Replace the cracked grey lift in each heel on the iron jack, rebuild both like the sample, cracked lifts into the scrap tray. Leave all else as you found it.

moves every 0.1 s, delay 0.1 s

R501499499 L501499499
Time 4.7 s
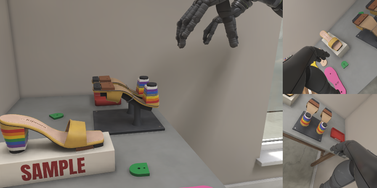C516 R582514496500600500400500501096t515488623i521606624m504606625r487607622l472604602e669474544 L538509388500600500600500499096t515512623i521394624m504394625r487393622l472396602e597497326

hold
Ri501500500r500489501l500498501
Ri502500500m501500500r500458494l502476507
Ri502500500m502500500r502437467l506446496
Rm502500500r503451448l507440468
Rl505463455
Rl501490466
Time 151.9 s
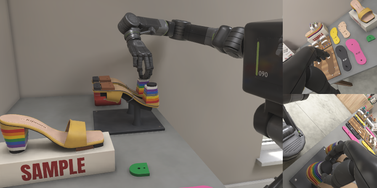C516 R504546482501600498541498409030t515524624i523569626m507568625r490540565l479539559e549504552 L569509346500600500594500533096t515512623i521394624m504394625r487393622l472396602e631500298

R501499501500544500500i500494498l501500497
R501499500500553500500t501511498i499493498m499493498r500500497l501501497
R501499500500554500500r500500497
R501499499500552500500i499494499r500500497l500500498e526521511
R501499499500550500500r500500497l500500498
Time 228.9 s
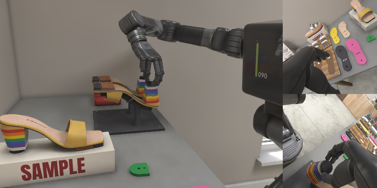C516 R510546453501600498547498412032t516523624i524571625m506570625r491541557l478541552e535505539 L569509346500600500594500533096t515512623i521394624m504394625r487393622l472396602e631501298

R502498501500551500500t500494500i500506500m500505500r500500502l501500501
R502498500499551500500t499495500m500504500r500498503l500500503
R501499499499547500500i500503500r499499505l500499503
R500499499500545500500l501497504e513495509
R500499499500545500500l501498503
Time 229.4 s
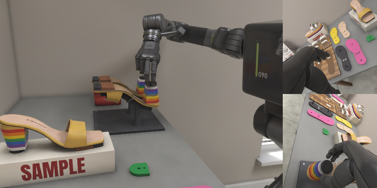C516 R511546453499600498464498407043t515518624i524576625m506575625r490540562l478540555e546505549 L569509346500600500594500533096t515512623i521394624m504394625r487393622l472396602e631501298

R500499500500545500500r500500502l501499503
R500500500500546500500r500500502
R500499499500548500500r500500502l500500502
R500499499500551500500r500500502
R499499499500553500500
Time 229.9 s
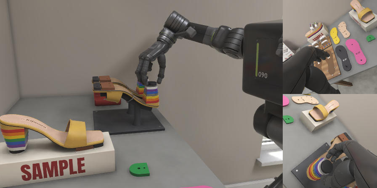C516 R511546453498600499410498456043t515518624i524576625m506575625r490540565l479539559e542501545 L569509346500600500594500533096t515512623i521394624m504394625r487393622l472396602e631501298

R499499499500556500500t500505500i499496500m500496500
R500499499500558500500i499495500m500495500e467471440
R500500499501555500500t500505500m500495500e478462441
R500499500501547500500t500504500i500496500m500495500e492457449
R500498501501531500500t500504500i500496500m500495500e501465466
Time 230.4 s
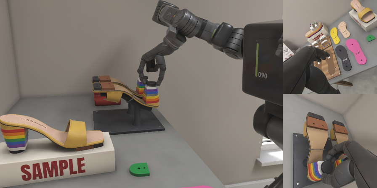C516 R510546453498600501416498555032t515523624i523571625m506570625r490540566l478539559e527482515 L569509346500600500594500533096t515512623i521394624m504394625r487393622l472396602e631501298

R501498502500503500500t500499500i500496500m500495500
R501500502500477499500i500496500m500500499
R501500502500457499500t500503499i500499500m500498499
R501500501500447500500t500509498i500498499m500496498r500501499
R501499501500444500500t501513498i500496499m500494499r500500497l501501498
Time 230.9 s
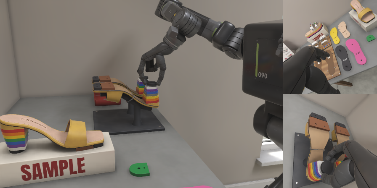C516 R511546453499600501401498516030t515523624i524568625m506568625r490540566l478539559e532484527 L569509346500600500594500533096t515512623i521394624m504394625r487393622l472396602e631501298

R501499501500445500500t500512498i499494499l501501497
R500499501499448500500m500494498r500500497e532532546
R500499501499450500500r500500497l501500498
R500499500499453500500i499493498r500500497l500500498
R500499500499455500500r500500497l500500498
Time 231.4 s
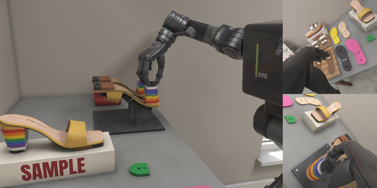C516 R511546453499600500427499431028t516525624i523569626m506568625r490540561l479539555e545499548 L569509346500600500594500533096t515512623i521394624m504394625r487393622l472396602e631501298

R500499500499456500500
R500499501499457500500r500501497l500501498
R500499501499457500500
R500499500500454500500e482506488
R500499500500448500500t499510498r500501499l500501498
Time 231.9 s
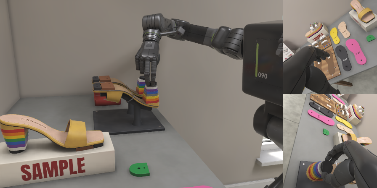C516 R510546453499600498488498401028t516525624i523569625m506568625r490541558l478540553e545503549 L569509346500600500594500533096t515512623i521394624m504394625r487393622l472396602e631501298

R500500501500448499500
R501499500500457499500
R501499500500470500500r499501499
R501498501500481501500
R501497501500489500500
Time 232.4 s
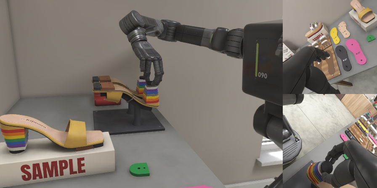C516 R511546453501600498559498419028t515525625i523568625m506568625r490542556l478541551e532505537 L569509346500600500594500533096t515512623i521394624m504394625r487393622l472396602e631501298

R500496501500494500500
R500497500500497500500
hold
hold
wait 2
R501491498500506500500
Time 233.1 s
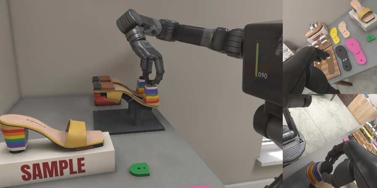C516 R510545453502600498564498423028t515525625i523568625m506568625r489542556l478541551e531504535 L569509346500600500594500533096t515512623i521394624m504394625r487393622l472396602e631501298

R502485492500513500500
R504488480500523500500e503491503
R506498468500531500500e503489500
R506508462500536501500
R506517462500537501500
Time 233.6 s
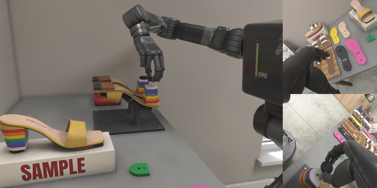C516 R512542443501600498532498405028t515525625i523568625m506568625r489542556l478541551e532500535 L569509346500600500594500533096t515512623i521394624m504394625r487393622l472396602e631501298

R505523466500536500500
R505525471499534500500
R505527476499532501500e492486484
R505529480499532501500e489490480
R504531483500532500500e483508477 Le498501500
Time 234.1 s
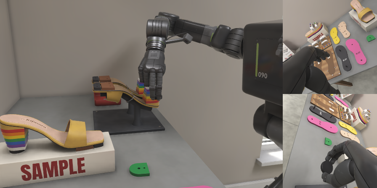C516 R514553429500600499477499403028t515525625i523568625m506568625r489542556l478541551e530496530 L569509346500600500594500533096t515512623i521394624m504394625r487393622l472396602e631501298

R503536485500534500500t501511497i500495499r500501500e477529472
R502538487499536501500 Le503498500
R501538491499535501500
R501532494499531501500
R501523498499521501500
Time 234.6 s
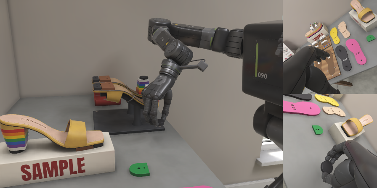C516 R515574421499600499422499437028t515525624i524568625m506568625r490543556l478541551e518508512 L569509346500600500594500533096t515512623i521394624m504394625r487393622l472396602e631501298

R500513499499513501500
R500505501
hold
hold
hold
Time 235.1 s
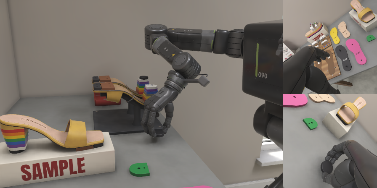C516 R515579421498600498413497451028t515525624i524568625m506568625r490543556l478541551e516511508 L569509346500600500594500533096t515512623i521394624m504394625r487393622l472396602e631501298

R501507501501500500500t502511498i499495499
R501514501
R501514501
R500510501t501508498i499496499m500495499
Rt500503500i500499500m500498500
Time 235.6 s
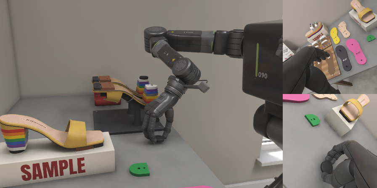C516 R515584421498600499413498450028t516525624i524568625m506568625r490543556l478541551e516514507 L569509346500600500594500533096t515512623i521394624m504394625r487393622l472396602e631501298

Rt499500500i500501500m500501500
Rt500499500i500501500m500501500
Rt500498500i500502500m500502500
Rt500497500i500502500m500502500
Rt500493500i500506500m500506499r500499501l500499501
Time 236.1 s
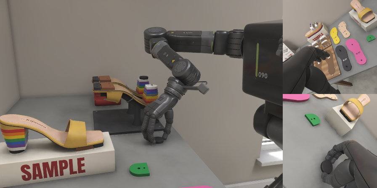C516 R515584421498600499413498450032t516524624i524571626m506570626r490543556l478541551e516514507 L569509346500600500594500533096t515512623i521394624m504394625r487393622l472396602e631501298

Rt499490500i500506500m500507500r500498504l501498503
Rt499490500m500505500r500499503l501498505
Rt499491500r500499506
Rr500499505
Ri499500500r500499505l500501503
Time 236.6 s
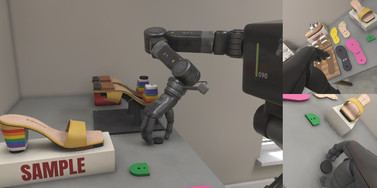C516 R515584421498600499413498450048t515514624i524577626m506577625r490540563l479539556e516514507 L569509346500600500594500533096t515512623i521394624m504394625r487393622l472396602e631501298

Rr500500502
Rt500498501r500500502l500500502
Rt500499501
R501499501t500496501i500503500m500503500l500500501
R501489501500501500500t500496500l501500501
R501476502499502500500
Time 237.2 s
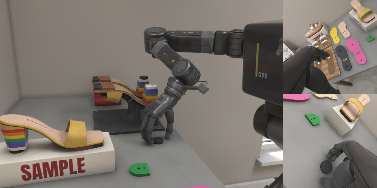C516 R515583421498600500413498451054t515511625i523579626m506579625r490540566l478540559e516514507 L569509346500600500594500533096t515512623i521394624m504394625r487393622l472396602e631501298

R499460504499504500500t500501500m500501500e504475504
R499451508500506500500t500503500e505469508
R499445513500508500500e508467513
R499449519501508499500e511471517
R497451526501507499500t500501500
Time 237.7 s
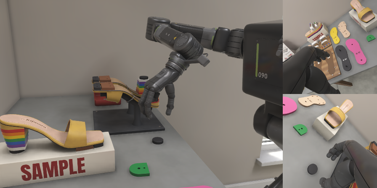C516 R515559426498600499408498461053t515512625i523580626m506580625r490540566l479539559e520500513 L569509346500600500594500533096t515512623i521394624m504394625r487393622l472396602e631501298

R496455533501507499500
R495461539500508499500
R494468544500508500500
R494482544500507500500
R494494541500506499500
